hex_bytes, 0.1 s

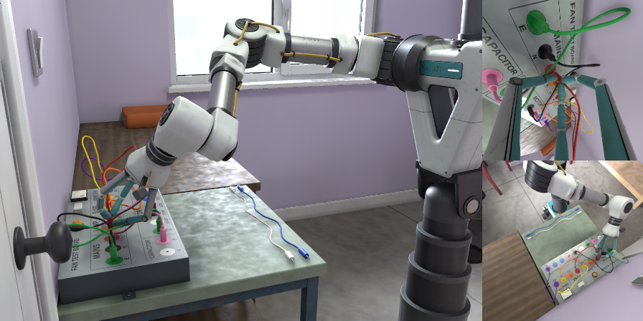R -278 364 821, -61 73 31, -66 -68 32, 10, tips 0 -20 200, 7 0 196, -7 0 196. Base. Camera 474, 0 29 96, 100 1 0

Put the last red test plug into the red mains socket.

7FE7F081A800800800EE6800800800800800800800800800800800800
